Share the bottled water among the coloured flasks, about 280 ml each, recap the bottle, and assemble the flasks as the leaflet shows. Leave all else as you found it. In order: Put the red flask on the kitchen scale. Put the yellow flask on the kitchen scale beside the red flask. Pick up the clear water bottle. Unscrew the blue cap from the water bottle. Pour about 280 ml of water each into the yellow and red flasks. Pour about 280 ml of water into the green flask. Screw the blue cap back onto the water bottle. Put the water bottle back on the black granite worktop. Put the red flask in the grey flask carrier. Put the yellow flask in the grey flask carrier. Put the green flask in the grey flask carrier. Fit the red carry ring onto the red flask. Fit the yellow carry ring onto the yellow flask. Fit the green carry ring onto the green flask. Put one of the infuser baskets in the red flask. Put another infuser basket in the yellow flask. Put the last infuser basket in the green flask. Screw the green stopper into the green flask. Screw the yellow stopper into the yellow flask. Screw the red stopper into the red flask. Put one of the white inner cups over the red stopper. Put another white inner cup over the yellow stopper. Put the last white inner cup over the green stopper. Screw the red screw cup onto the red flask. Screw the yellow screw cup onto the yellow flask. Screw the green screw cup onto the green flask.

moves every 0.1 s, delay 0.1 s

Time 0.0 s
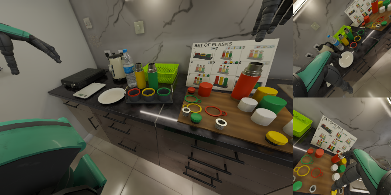C536 R579516334500600499563500578096t515488623i521606624m504606625r487607622l472604602e583508242 L402518337500600500439500421096t515512623i521394624m504394625r487393622l472396602e382527261 E539528

hold
E490495
E465483
E432467
E405453
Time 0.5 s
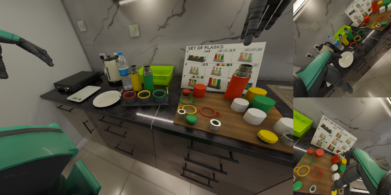C534 R566517342500600499553500585096t515488623i521606624m504606625r487607622l472604602e580509251 L390518324500600500448500414096t515512623i521394624m504394625r487393622l472396602e378528246 E532524

E394448
E403453
E432467
hold
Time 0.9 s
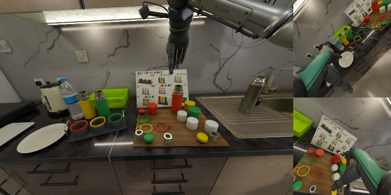C524 R516520358501600500515500599096t515488623i521606624m504606625r487607622l472604602e565512280 L361522272500600500486500401096t515512623i521394624m504394625r487393622l472396602e381532196 E509513

hold
hold
hold
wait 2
R499499499499499506500 L503500506502498496500
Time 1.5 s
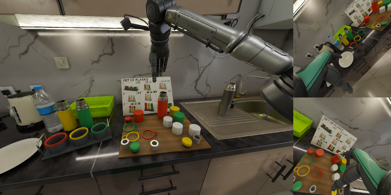C523 R509521358501600500510500599096t515488623i521606624m504606625r487607622l472604602e562513283 L359523265500600500491500400096t515512623i521394624m504394625r487393622l472396602e383532190 E506511

R498498497498499512500 L505501512504496491500
R497498497497499516500 L507502517505494487500
R496498496497498518500 L509503521506492485500
R496498496496498519500 L510503522506492484500
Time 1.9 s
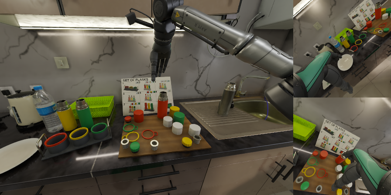C523 R508520357486599497509504600096t515488623i521606624m504606625r487607622l472604602e566515284 L361523270511599505497506400096t515512623i521394624m504394625r487393622l472396602e382534191 E506511

R496498496496498519500 L510503522507492483500
R496498496497498519500 L509503522507492483500
R496498496497498519500 L509504522507492484500
R497498496496498519500 L510504522507492484500
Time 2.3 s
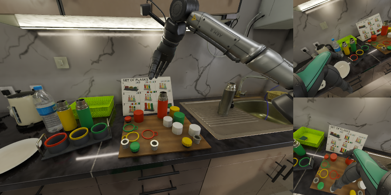C523 R504519355456590491503511599096t515488623i521606624m504606625r487607622l472604602e575523285 L367525281536591519513515402096t515512623i521394624m504394625r487393622l472396602e381538192 E506511

R497498496496498519500 L510504522506491483500
R497498496495498519500 L510503522506491483500
R497498497495499519500 L510504521507492484500
R498498497495499518500 L510504521507492484500
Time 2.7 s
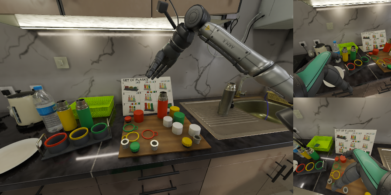C523 R502518353434573484496518598096t515488623i521606624m504606625r487607622l472604602e580532285 L372526292554578532529519406096t515512623i521394624m504394625r487393622l472396602e381542191 E506511

R499498497494499518500 L510505521507492484500
R499498496493499518500 L511505522507492484500
R500498497493499518500 L511504522507492483500
R500497497493499518500 L511504522507491483500
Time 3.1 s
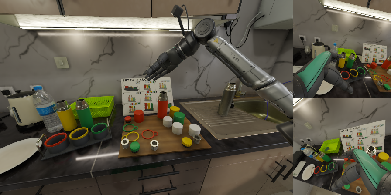C523 R500516351417551478489525596096t515488623i521606624m504606625r487607622l472604602e583541284 L377527302566559547545519413096t515512623i521394624m504394625r487393622l472396602e382546189 E506511

R501496497493499518500 L511505521506491484500
R501496496492499517500 L511505521506492484500
R502496497491499517500 L511505522507492483500
R502496497491499517500 L512505522507492483500
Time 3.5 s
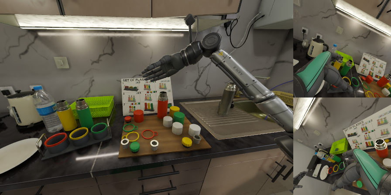C523 R500514350407526472481531593096t515488623i521606624m504606625r487607622l472604602e585549284 L382528312571537560559515421096t515512623i521394624m504394625r487393622l472396602e383547188 E506511

R502496497491499517500 L512506522506492484500
R503495497491500517500 L512505522506491484500
R503495496490500517500 L512505522507491484500
R503495496490499517500 L511505519506493486500
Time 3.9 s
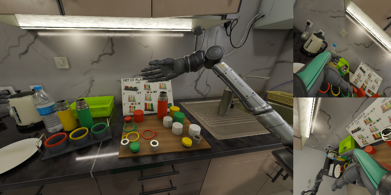C523 R501511349404498471472538588096t515488623i521606624m504606625r487607622l472604602e586558282 L387530322569513571571506430096t515512623i521394624m504394625r487393622l472396602e382543189 E506511

R503496497490499516500 L508503515504495489500
R503496498490499516500 L504502508502497494500
R504496497490499516500
R504496497489499516500
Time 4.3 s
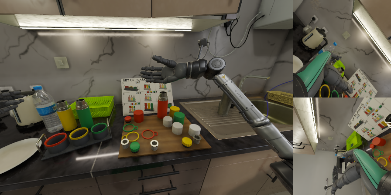C523 R502508347409470472461543582096t515488623i521606624m504606625r487607622l472604602e586566280 L389531327566500575575500434096t515512623i521394624m504394625r487393622l472396602e381539191 E506511

R505496498489499516500
R505498499489498516500 L500499500
R505498499489498515500
R505498499489499515500
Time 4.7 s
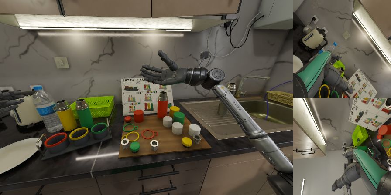C523 R505506347419446477449545573096t515488623i521606624m504606625r487607622l472604602e584574277 L389531327566500576576500434096t515512623i521394624m504394625r487393622l472396602e381538191 E506511

R506497499488499515500
R507498499488498515500e492518493
R507499499488498515500
R507499500488498515500
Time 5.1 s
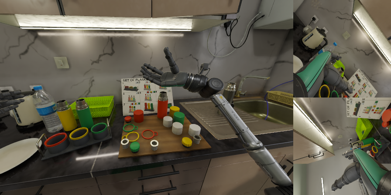C522 R508504347434426487438545564096t515488623i521606624m504606625r487607622l472604602e582581274 L389531327566501576576500434096t515512623i521394624m504394625r487393622l472396602e381538192 E506511

R507498500488498515500
R508498500488498515500
R508499500488498514500
R508499500487498514500
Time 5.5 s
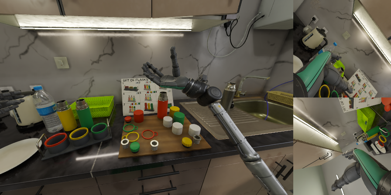C522 R512503348452413500427541555096t515488623i521606624m504606625r487607622l472604602e580587271 L389531327566501576576500434096t515512623i521394624m504394625r487393622l472396602e381538192 E506511

R507499500487498514500
R507499500488498514500
R507500500488497514500
R508501500487497514500
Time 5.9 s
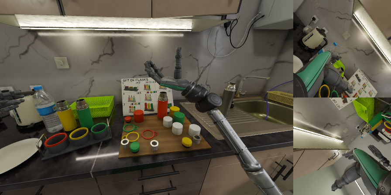C522 R516502348470406517418534545096t515488623i521606624m504606625r487607622l472604602e581590268 L389531327566501576576500434096t515512623i521394624m504394625r487393622l472396602e381538192 E506511

R508501500487498514500
R507501500487498514500
R507501500488498513500
R504501500493499508500
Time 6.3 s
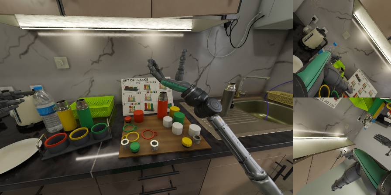C522 R520503349489407534410524536096t515488623i521606624m504606625r487607622l472604602e585590265 L389531327566501576576500434096t515512623i521394624m504394625r487393622l472396602e381538192 E506511

hold
hold
R500500500500500500500
R501500500499500501500
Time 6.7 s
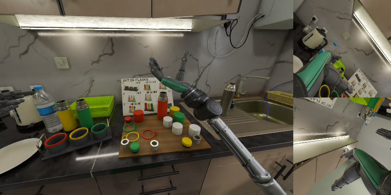C523 R521503349493408538409521535096t515488623i521606624m504606625r487607622l472604602e585590265 L389531327566501576576500434096t515512623i521394624m504394625r487393622l472396602e381538191 E506511

R503501500494499506500
R506502500490498511500
R507503500487498513500
R507504500486498513500
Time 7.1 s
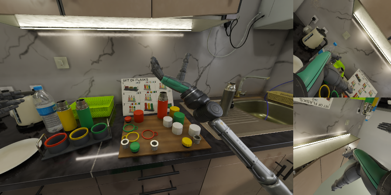C522 R523504350504413550406513531096t515488623i521606624m504606625r487607622l472604602e591587264 L389531327566501576576500434096t515512623i521394624m504394625r487393622l472396602e381538191 E506511

R508504500487497513500
R507505501487497514500
R507506501486498513500
R507506501486498513500
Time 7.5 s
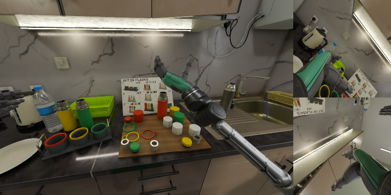C523 R527507351518428566404500526096t515488623i521606624m504606625r487607622l472604602e597582264 L389531327566501576576500434096t515512623i521394624m504394625r487393622l472396602e381538191 E506511

R507505501487498513500
R507505501487498513500
R507505500486498513500
R507506500486498513500
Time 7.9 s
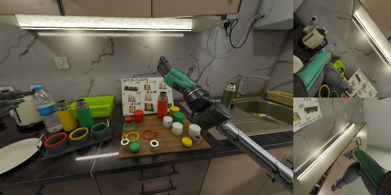C522 R530510352528447580404486525096t515488623i521606624m504606625r487607622l472604602e599579264 L389531327566501576576500434096t515512623i521394624m504394625r487393622l472396602e381538191 E506511

R507506499486498513500
R507506499486498513500
R506506498486499513500
R505507498486499513500
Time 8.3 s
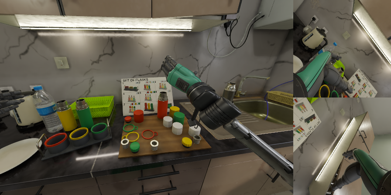C522 R533514352534471589407473527096t515488623i521606624m504606625r487607622l472604602e599578264 L389531327566501576576500434096t515512623i521394624m504394625r487393622l472396602e381538192 E506511

R505508498485499512500
R505508498485499512500
R505508497485499512500
R505508497485499512500
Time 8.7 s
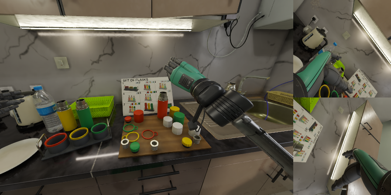C522 R536519351536498593413464532096t515488623i521606624m504606625r487607622l472604602e599577266 L389531327566501576576500434096t515512623i521394624m504394625r487393622l472396602e381538192 E506511

R505509497485499512500
R504510497485500512500
R504510497485500511500
R504509496485500511500
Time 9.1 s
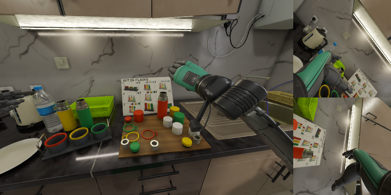C522 R537524350533524591419457541096t515488623i521606624m504606625r487607622l472604602e598576267 L389531327566501576576500434096t515512623i521394624m504394625r487393622l472396602e381538192 E506511

R504509496484500511500
R504510496484500511500
R504510495484500510500
R505509494483501510500
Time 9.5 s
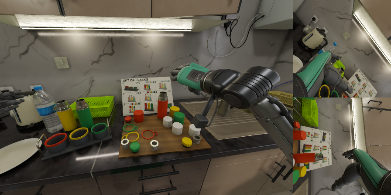C522 R539530348527550582426456551096t515488623i521606624m504606625r487607622l472604602e596575269 L389531327566501576576500434096t515512623i521394624m504394625r487393622l472396602e381538191 E506511

R504509493483501509500
R504510493483501509500
R504510492483501509500
R504509492483502508500
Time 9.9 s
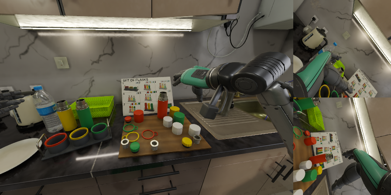C522 R540535344520572566433460563096t515488623i521606624m504606625r487607622l472604602e594573272 L389531327566501576576500434096t515512623i521394624m504394625r487393622l472396602e381538192 E506511

R504509491482502507500
R504510491482502507500
R503509490482501506500
R503509489482501506500
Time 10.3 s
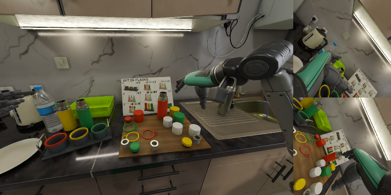C522 R542540340513589545438472573096t515488623i521606624m504606625r487607622l472604602e592571274 L389531327566501576576500434096t515512623i521394624m504394625r487393622l472396602e381538191 E506511

R503510489482502506500e506488502
R503510489482502505500e514483498
R505510489482502505500e516482496
R504509490482502506500e515483494
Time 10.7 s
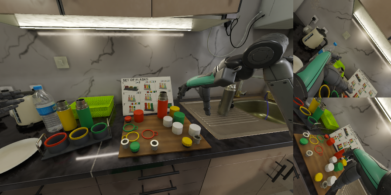C523 R543544334506598519442488580096t515488623i521606624m504606625r487607622l472604602e596565274 L389530327566501576576500434096t515512623i521394624m504394625r487393622l472396602e381538191 E506511

R503509491484502505500e513486494
R503507492487501504500e510489495
R502505495492501503500e506495497
hold
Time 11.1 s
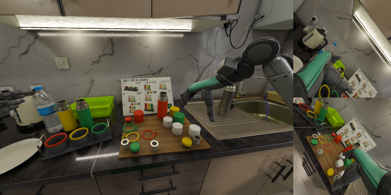C522 R544548330500600500444500583096t515488623i521606624m504606625r487607622l472604602e601560272 L389531327566501576576500434096t515512623i521394624m504394625r487393622l472396602e381538192 E506511

hold
hold
R499495499 L500495499
R500488499e498489498 L500489498501500499500e499490498
R500481499e498481495 L500482498e497482498
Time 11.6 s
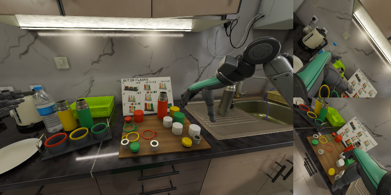C522 R544547330500600500444500583096t515488623i521606624m504606625r487607622l472604602e600559272 L389530327566500576576500434096t515512623i521394624m504394625r487393622l472396602e381537191 E506511

R500475498501500500500e497476494 L500476498e496474499
R499475498e496476496 L500474498e496470499
R500474500e496475496 L500474500e497470499
R501480501e497478495 L500480501e497473500
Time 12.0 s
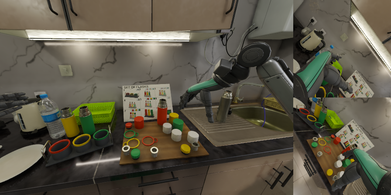C520 R544547335500600500444500583096t515488623i521606624m504606625r487607622l472604602e599559276 L390530332566499575575500434096t515512623i521394624m504394625r487393622l472396602e380536196 E506511

R500482501e498480494 L500482501e497474500
R500480500e498478494 L500480500e497473500
R500478499e498476495 L500478500e497469500
R500479500e498477495 L500478500e498469500
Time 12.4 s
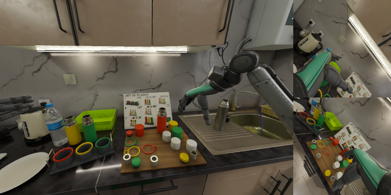C518 R545549339500600500444500583096t515488623i521606624m504606625r487607622l472604602e599560278 L390532337566499575575500434096t515512623i521394624m504394625r487393622l472396602e379535201 E506511

R500480501e497479496 L500480500e498471500
R500480501e497479496 L500480501e498471500
R500479501e498478496 L500479501e498470501
R500480500e498478496 L500480500e499471501
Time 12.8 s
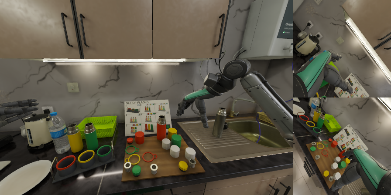C516 R545550343500600500444500583096t515488623i521606624m504606625r487607622l472604602e598560280 L391533341566499575575500434096t515512623i521394624m504394625r487393622l472396602e379533205 E506511

R500481500e497480497 L500481500e499472501
R500483500e497481497 L500483500e499472501
R500488501e498484496 L500488501e499473502
R500493501e499490497 L500493501499499500500e499480502
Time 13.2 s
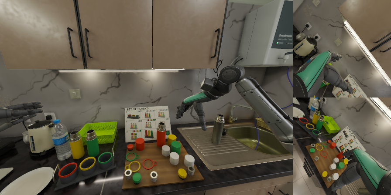C514 R545552347500600500444500583096t515488623i521606624m504606625r487607622l472604602e597562282 L391535344566499575575500434096t515512623i521394624m504394625r487393622l472396602e378531209 E506511

R500499501499500500500 Le500491501
L501500501500500500500
hold
hold
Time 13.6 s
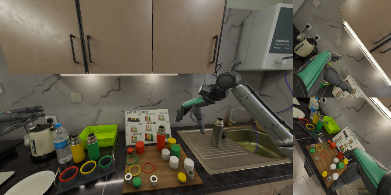C514 R545555348500600499444501583096t515488623i521606624m504606625r487607622l472604602e597564282 L391537346565500576576500435096t515512623i521394624m504394625r487393622l472396602e378532210 E506511

L499498499
R501498499 B502500502
L500499499 B508501507
B516502514
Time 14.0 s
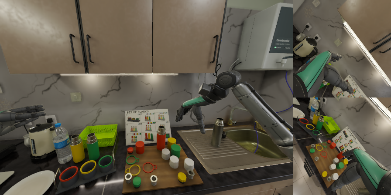C514 R546554348500600500444500583096t515488623i521606624m504606625r487607622l472604602e597564284 L391537345565500576576500435096t515512623i521394624m504394625r487393622l472396602e378532211 E506511

B524503521
B531504526
B536506530
B539506533
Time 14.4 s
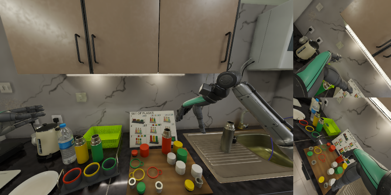C514 R546554348500600500444500583096t515488623i521606624m504606625r487607622l472604602e596564286 L391537345565500576576500435096t515512623i521394624m504394625r487393622l472396602e378532211 E506511

B540506535
B538506534
B535506531
B531504527
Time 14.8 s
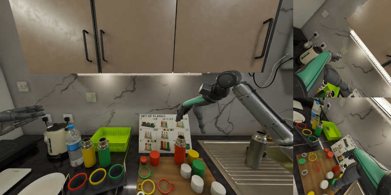C514 R546554348500600499444501583096t515488623i521606624m504606625r487607622l472604602e596564284 L391537345565500576576500435096t515512623i521394624m504394625r487393622l472396602e378532210 E506511

B525503522
B516502515
B508501507
hold
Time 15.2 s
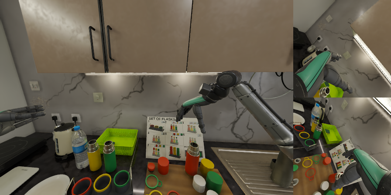C514 R546554347500600499444501583096t515488623i521606624m504606625r487607622l472604602e597564281 L391537345565500576576500435096t515512623i521394624m504394625r487393622l472396602e378532209 E506511

hold
hold
hold
hold
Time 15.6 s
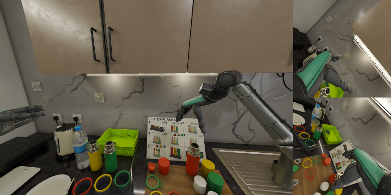C514 R546554348500600500444500583096t515488623i521606624m504606625r487607622l472604602e597564283 L391537345565500576576500435096t515512623i521394624m504394625r487393622l472396602e378532211 E506511

hold
Rr500497501
Ri501500500m501500500r500476499l501488505
Ri502500500m502500500r501442481l505457504
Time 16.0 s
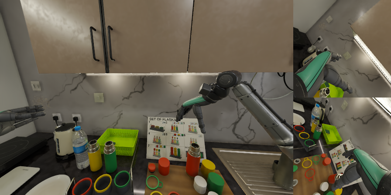C514 R546554348500600499444501583096t515488623i521606624m504606625r487605622l472604602e597564282 L391537345565500576576500435096t515512623i521394624m504394625r487393622l472396602e378532210 E506511

Rr502439455l507437481
Ri502500500r503460449l506449455
Rl502476457
Rr501499487l500498476
